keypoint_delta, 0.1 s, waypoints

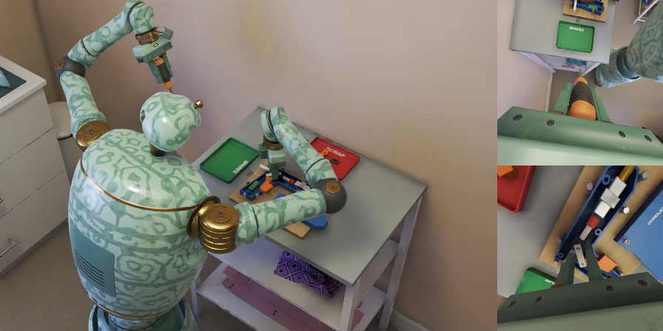R 73 1464 1455, 0 100 0, 15 0 -99, 22. L -267 1258 1672, 32 90 -29, -67 0 -74, 31. Base. Camera 1514, 0 70 71, 100 0 0

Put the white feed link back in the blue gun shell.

R501502499497499506499500497 L501500500521501524479501478 B500500499
